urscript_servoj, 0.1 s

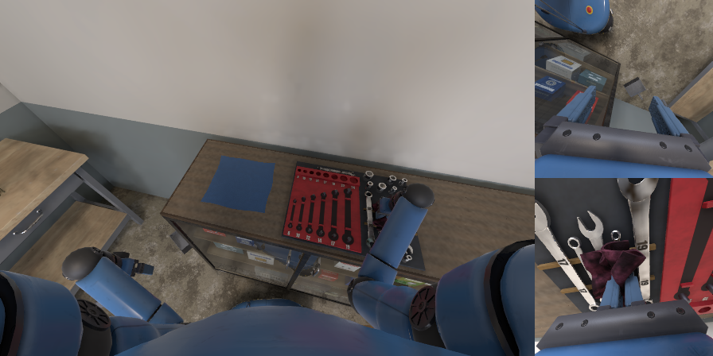R joints 38 9 110 5 -107 -20, 431 -467 1037, 20 -6 -98, 28 96 0, 11. L joints 54 -8 123 6 -111 -52, 278 449 1003, 12 0 -99, 0 100 0, 94. Torso joints 825. Base. Camera 105 -3 1743, 60 -3 -80, -5 -100 0
servoj([0.6614, 0.1534, 1.9172, 0.0789, -1.8738, -0.3433]) # right
rq_move(225) # right
servoj([0.9400, -0.1414, 2.1467, 0.1044, -1.9306, -0.9030]) # left
rq_move(0) # left
set_torso([0.825])
set_base([0.000, 0.000, 0.0000])

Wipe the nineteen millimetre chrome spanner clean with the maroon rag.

servoj([0.6912, 0.0869, 1.9913, 0.0861, -1.8935, -0.3694]) # right
rq_move(240) # right
servoj([0.9391, -0.1419, 2.1483, 0.1041, -1.9315, -0.9022]) # left
set_base([0.000, 0.000, -0.0001])
